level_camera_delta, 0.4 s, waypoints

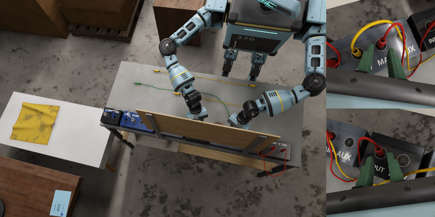R 62 1343 380, 18 77 -61, -96 -1 -29, 26. L 225 1347 337, -45 77 -45, -69 2 73, 26. Base. Camera 1441, -11 93 35, 99 11 0

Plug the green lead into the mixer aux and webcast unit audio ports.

R483483543515488516500 L535481526493524479500 B500500500
